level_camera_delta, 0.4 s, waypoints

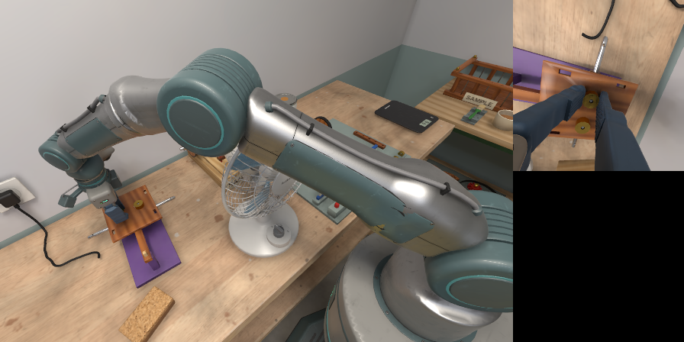R -410 555 428, -8 99 12, -55 -15 82, 23. Base. Camera 658, -3 70 71, 100 4 0

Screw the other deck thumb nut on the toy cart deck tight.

R503501501501516500477 B500500500
